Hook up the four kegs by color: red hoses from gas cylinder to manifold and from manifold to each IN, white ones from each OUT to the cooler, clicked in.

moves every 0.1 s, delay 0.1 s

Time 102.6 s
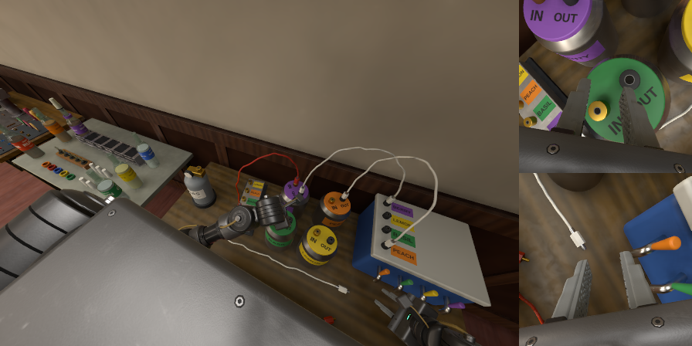C550 R598674259494585552563463568031e635600168 L524660328531586541525534409031e437644289

R479521483493490489500 L440523492498505515500
R480519485493490489500 L441525491498506515500
R481517486493490489500 L443525491498506515500
R480517487492490489500 L443525492498506516500
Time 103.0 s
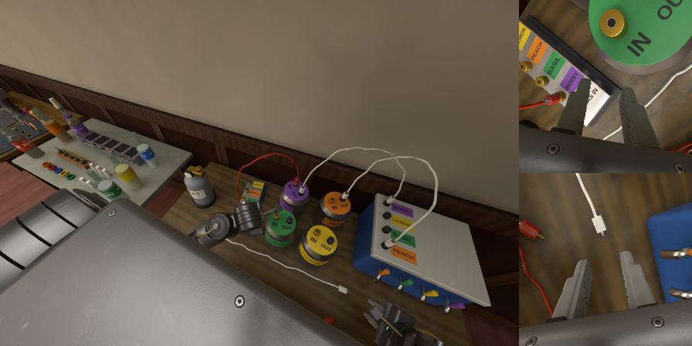C550 R590682252501590544547461579031e628609167 L501669324517591538511536408031e421643280

R482515490492491489500 L443524492497505516500
R482515492491491490500 L442525492497505517500
R483514494490490490500e486521513 L442525492496505517500
R485513496490490489500e501513529 L442524492496505518500
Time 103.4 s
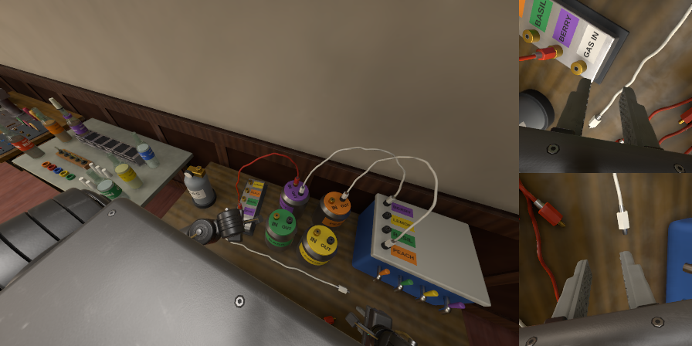C550 R583688248509594534530465589031e619619167 L478679321500594534496534406031e406638275

R486514496490490489500e511509542 L443524493495505518500
R487515494489490489500e508510545 L443525494495505518500
R488515497489490489500e497514540 L443526494495505518500
R485518496489490488500e485519533 L443527493495505519500
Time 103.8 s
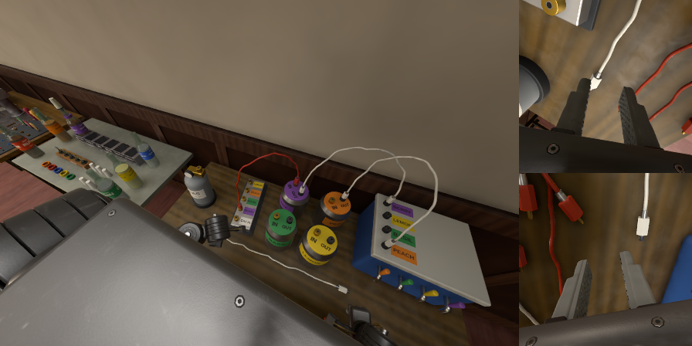C550 R578693247518595524515473595031e621623182 L458687318482594530483527405031e395632274

R485520496489490487500e480521531 L444529493494505519500
R487523498490491486500e478520534 L448532495494505518500
R488529499490491485500 L453536496494505518500
R492528500492492486500 L464533498496504516500
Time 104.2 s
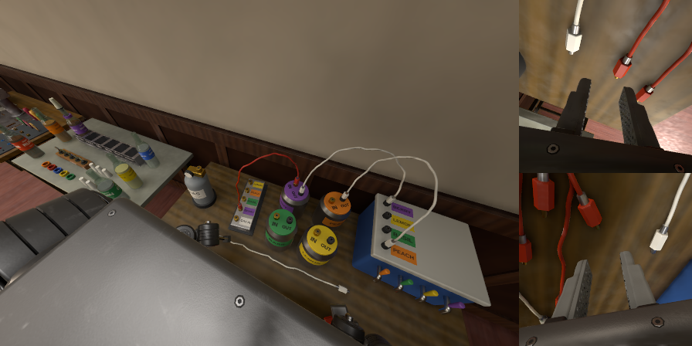C550 R572701245534593512496488599031e615631195 L434700316458587524470512405031e388626277

R495524500495494489500 L477527499497503512500
R497514499497497494500 L489516500
R499506499 L497507499499500502500
hold
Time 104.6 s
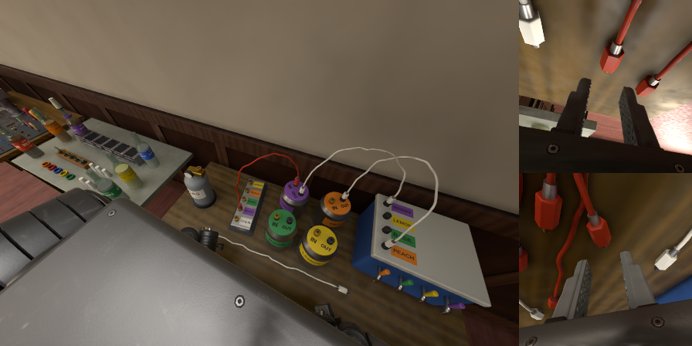C551 R569711245547588509487498599031e607635206 L423711315445580523464502407031e390627283

R500500499
hold
hold
R499501500500500499500 L500501500
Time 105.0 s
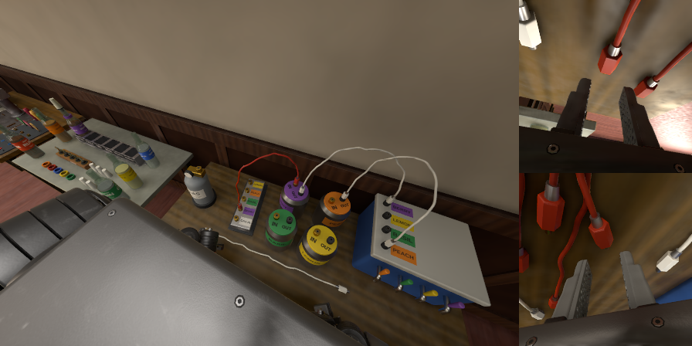C550 R569711245547588508487498599031e607636206 L423711315444580523465502406031e390627283

R499507500500499497500 L499506500501501502500
R499514500500498495500 L499513501501502504500
R500520501500498493500 L498519502500502505500
R500522502500498493500 L499521502500502504500
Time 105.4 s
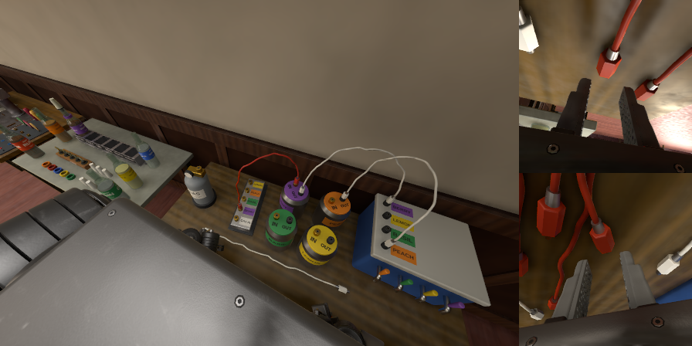C550 R569714245550586509485499599031e605636209 L422714316443578524464502407031e392627286

R500518501500498495500 L500518501500501503500
R501512500500499497500 L500511500500501502500
R500506499 L501505499
hold
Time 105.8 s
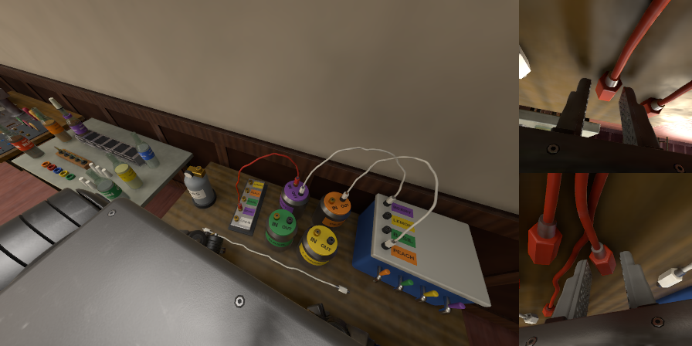C551 R569721245556582510483500599031e601638215 L422721316439576525462500408031e397630289

hold
R500500500500500500469 L500500500500500500469
hold
hold
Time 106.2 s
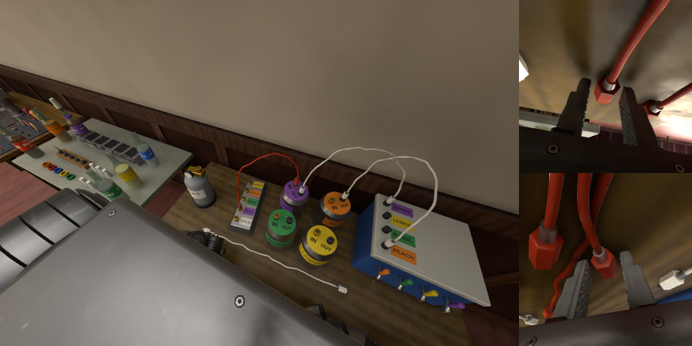C550 R569721245557582510483500599027e600638215 L422721316439575525462500408031e398630290

hold
hold
hold
R499493505502502502500 L501497500501500497500
R497486511505504505500 L503493501503499493500
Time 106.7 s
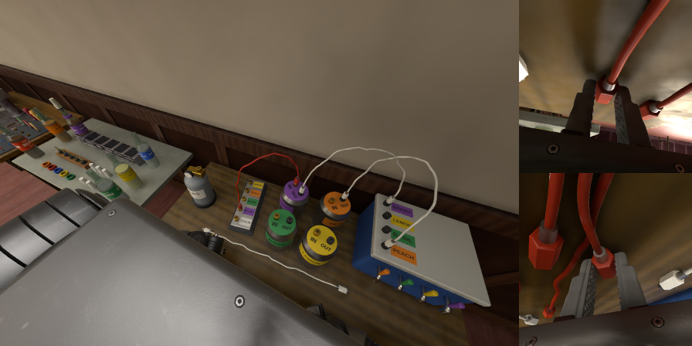C550 R569721245557582510483500599021e600638215 L422721316439575525462500408021e398630290

R496477518508508508500 L504487501504499489500
R495471522511510511500 L506483502505499486500
R494466525512511512500 L507479503505498484500
R493464526513511512500 L508477504505498484500
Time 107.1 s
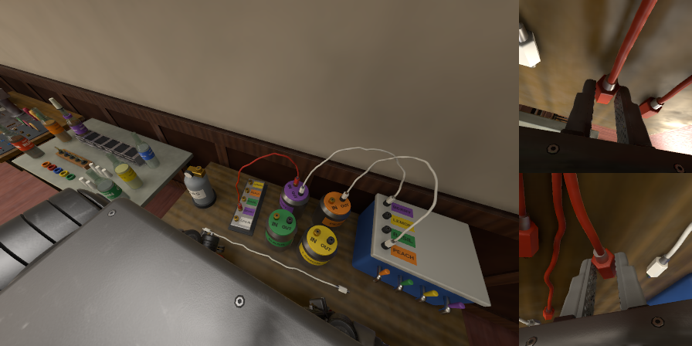C550 R567714251549586513493489599021e605636214 L424717316449581528463509407021e391625291

R494464526513512511500 L508477504505498484500
R494463526513512511500 L508476506505498484500
R494463526513512511500 L509475507504497484500
R493462526513511512500 L510474508503497484500
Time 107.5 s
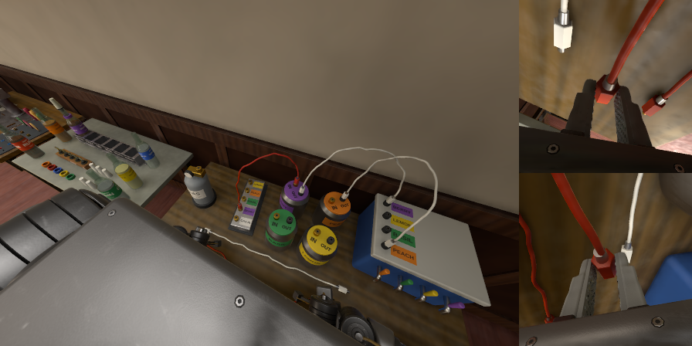C550 R565701260539590520509474596021e610633212 L427709318465588533469522408021e381615295

R493462526513511511500 L511473509503497484500
R494461526512512511500 L511472511503497484500
R494461527513512511500e504496509 L513471512503497484500
R494462528513512511500e504496512 L514472514502497484500
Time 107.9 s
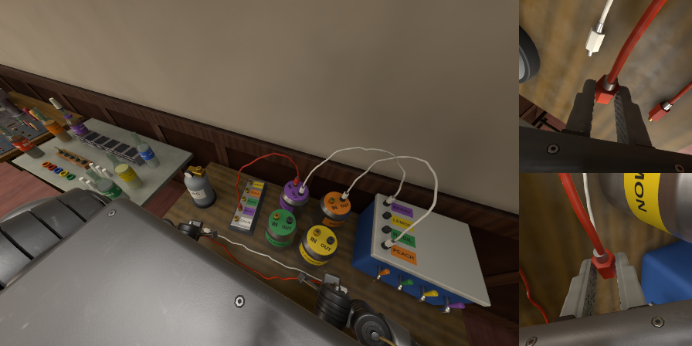C550 R562684272528590532532460586021e612632212 L431697321486592536480533408021e373605296

R494462531513512511500e502497515 L515472516502496484500
R495463533512512511500e497499515 L516472518501496484500
R496465534512513510500 L517472520501496484500
R497465537512513510500 L519473523500496484500
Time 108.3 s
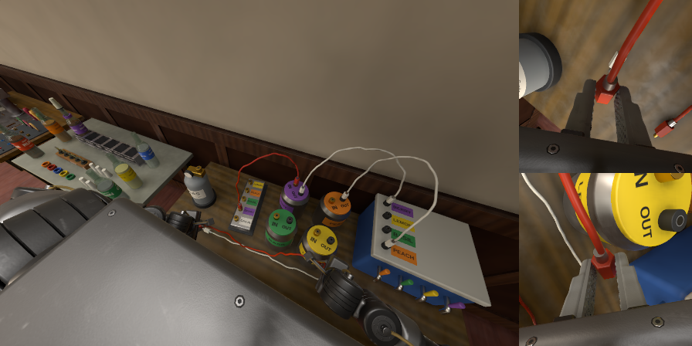C551 R560669283521588543552453571021e613631217 L437686327504592538492538408021e369595300

R500467538512513511500 L521475526500496484500
R502469538512513511500 L523477529500496484500
R505472538512513511500 L525481530499495484500
R507474538512513511500 L527484532498495484500
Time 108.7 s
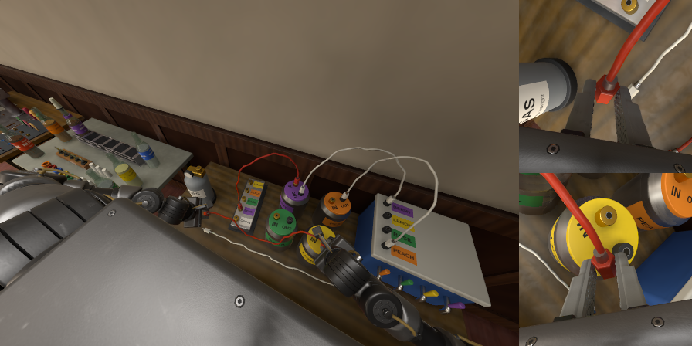C551 R560656298517583553570452553021e610631224 L445676337521590539506539408021e368586305

R510479537511513512500 L528488534498495485500
R512482537511514512500 L529490536498495485500
R513485537510514512500 L530493538497495485500
R515488536510513511500 L529496538496495485500
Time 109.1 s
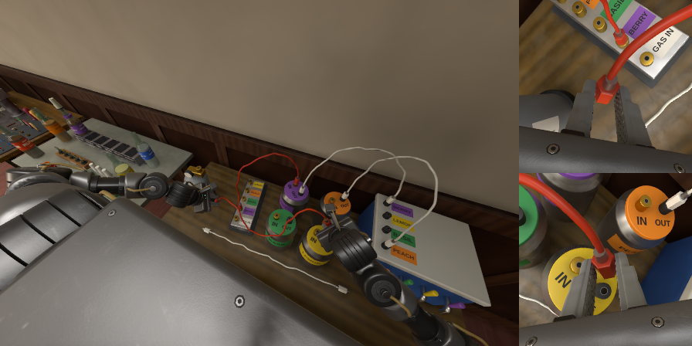C550 R563647313515577562585458531021e607632228 L456670350537584539520533408021e371588309

R516491536510513512500 L530499539496494485500
R517494536511513512500 L530503539496494485500
R518497536511513513500 L531507538496494486500
R520501536510513513500 L530512537495494486500
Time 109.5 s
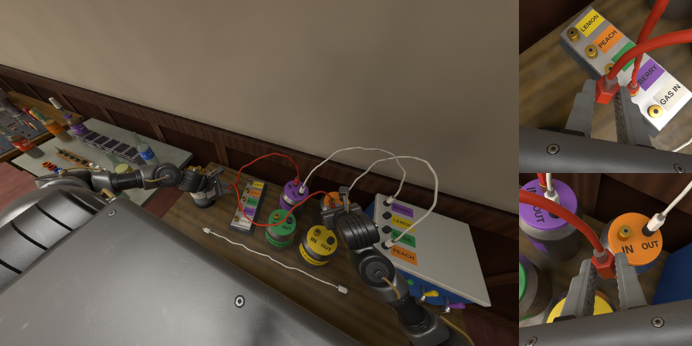C550 R569643327515570570595470510021e600634230 L468670366551578537533523408021e378598312

R521508535510513513500 L528521537495494486500
R522514534509513512500e457512501 L524530535495494487500
R522525529508511512500e460510500 L522541530495494489500
R520531523507509511500e469507499 L518545523496494491500
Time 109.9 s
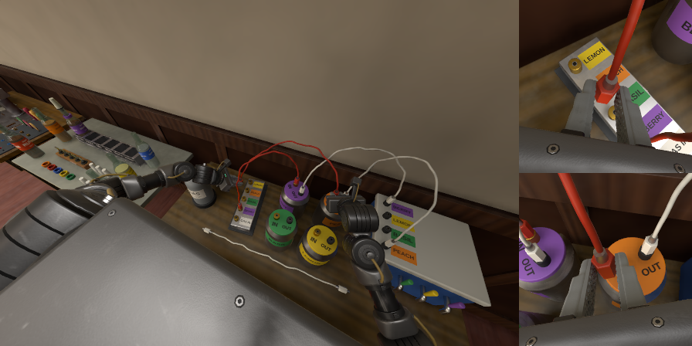C550 R577645341516563576599487490021e583641230 L479678381562569536543509410021e391611316

R514530514505507507500e483504497 L512540513497495494500
R507523507503504505500 L506530506498497497500
R502513501 L501516501
hold
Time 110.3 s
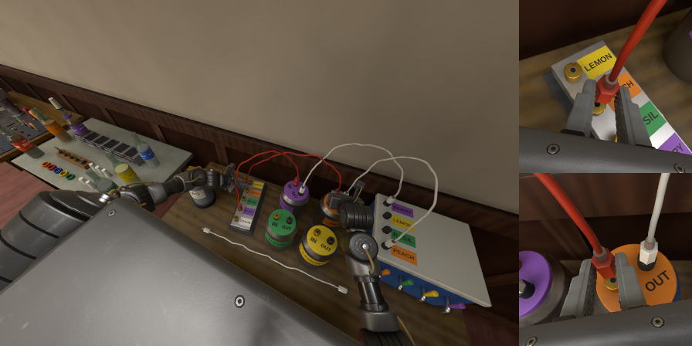C551 R583656348517560578598500479021e574643230 L484693387566565537549500413021e404620316

hold
R500500500
hold
hold
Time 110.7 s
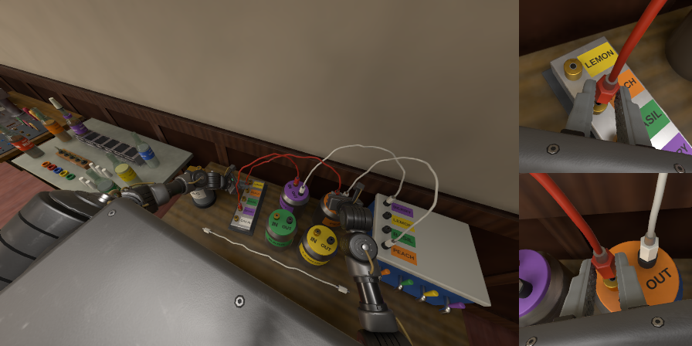C550 R583657348516560578598500479021e574643230 L485695387566565537549500413021e405621316

hold
R500504500501501500500 L500504501500499499500
R500509500501501501500 L499509501
R500512500 L500512501
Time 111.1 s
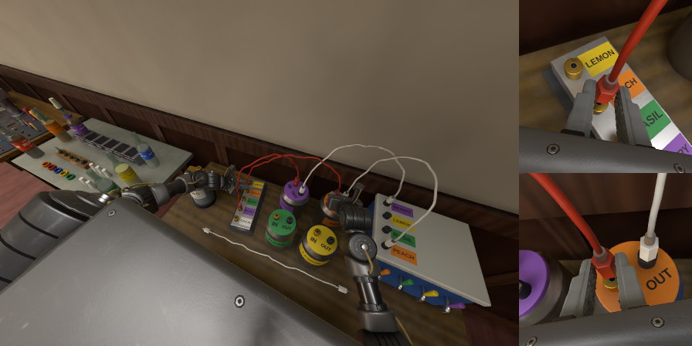C550 R583658349517559579598501479021e573643230 L485696387566565537550499413021e406621316

R501512500 L500512500
R501513500 L500514500
R500516499499500500500 L499515499500500501500
R500520499497500500500 L499518499499500503500
